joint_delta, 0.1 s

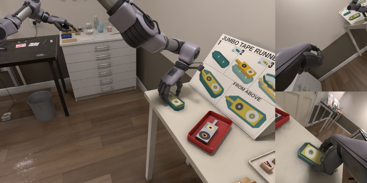R joints 7 40 53 52 -105 -158, 226 -580 28, -6 -6 -100, -71 71 0, 52, tips 15 13 124, 23 80 125, 5 80 125, -14 79 122, -33 72 110. L joints 13 3 96 50 -76 -55, 539 136 178, 18 -29 -94, -49 80 -34, 0, tips 33 -78 94, 26 -110 122, 5 -40 64, -11 -37 59, -27 -36 54. Torso joints 729. Base. Camera -448 -578 518, 79 19 -58, 24 -97 0

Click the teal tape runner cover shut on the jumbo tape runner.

R497492496495509499486t504542487i498476495m500486497r500494500l500500500 L499502502501499501500t500500500i500500500m500500500r500500500l500500500 B500500500
